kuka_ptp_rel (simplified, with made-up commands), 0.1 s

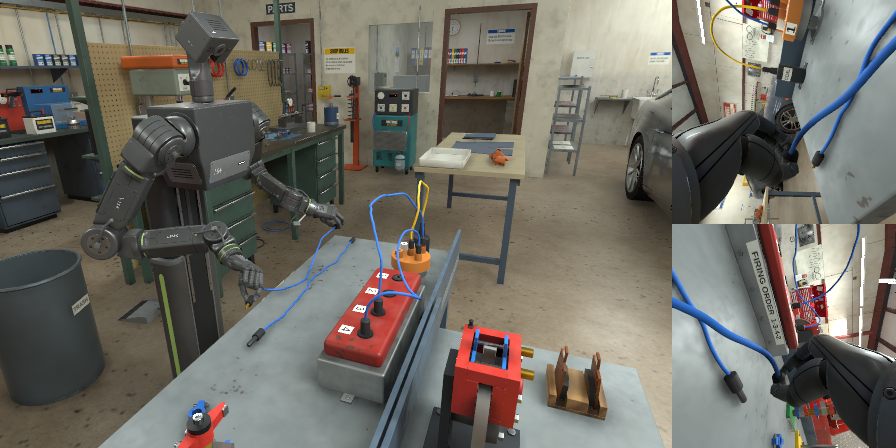R joints -37 18 -21 133 -55 -60 30, 319 -238 101, 29 -55 -78, 95 10 28, 3, tips 13 29 104, 13 53 105, 5 37 53, -8 35 48, -18 35 43. L joints -43 37 -7 129 -46 -58 46, 307 366 85, 22 62 -75, -96 2 -27, 11, tips 12 -25 104, 21 -49 105, 5 -50 104, -8 -35 47, -18 -35 43. Torso joints 825. Base. Camera 892 -1021 647, -37 86 -35, 92 38 -2

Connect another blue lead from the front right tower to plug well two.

R: PTP_REL {A1 0.63, A2 0.83, A3 -0.35, A4 1.03, A5 0.97, A6 3.16, A7 2.41}
R: GRIP(0.0)
L: PTP_REL {A1 -1.52, A2 0.98, A3 3.11, A4 0.36, A5 0.87, A6 3.25, A7 3.12}
L: GRIP(0.0)
